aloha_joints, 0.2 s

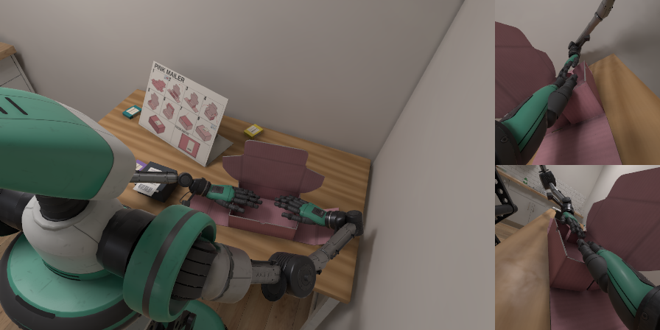R joints 32 41 -11 41 100 -99 -97, 430 -377 18, -9 44 -90, 28 87 40, 30, tips 55 104 74, 27 144 97, 4 153 102, -17 145 97, -39 125 82. L joints 42 18 -75 82 90 -23 -43, 395 -168 12, 0 -48 -88, -28 84 -46, 29, tips 55 -104 74, 27 -143 97, 4 -153 102, -17 -145 97, -40 -122 86. Torso joints 357. Base. Camera -160 -376 937, 64 20 -74, 37 -93 6
[0.729, 0.322, -1.304, 1.431, 1.571, -0.407, -0.746, 0.31, 0.055, -0.104, 0.074, 0.027, -0.143, 0.097, 0.004, -0.153, 0.102, -0.017, -0.145, 0.097, -0.040, -0.122, 0.086, 0.563, 0.719, -0.187, 0.719, 1.742, -1.728, -1.693, 0.31, 0.055, 0.104, 0.074, 0.027, 0.144, 0.097, 0.004, 0.153, 0.102, -0.017, 0.145, 0.097, -0.039, 0.125, 0.082, 0.357, 0.000, 0.000, 0.000]

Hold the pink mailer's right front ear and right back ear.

[0.714, 0.302, -1.294, 1.384, 1.614, -0.426, -0.783, 0.31, 0.055, -0.103, 0.075, 0.027, -0.143, 0.097, 0.004, -0.153, 0.102, -0.017, -0.145, 0.098, -0.040, -0.121, 0.086, 0.578, 0.689, -0.201, 0.663, 1.722, -1.713, -1.754, 0.30, 0.055, 0.103, 0.074, 0.027, 0.143, 0.097, 0.004, 0.153, 0.102, -0.017, 0.145, 0.097, -0.042, 0.122, 0.085, 0.356, 0.000, 0.000, 0.000]
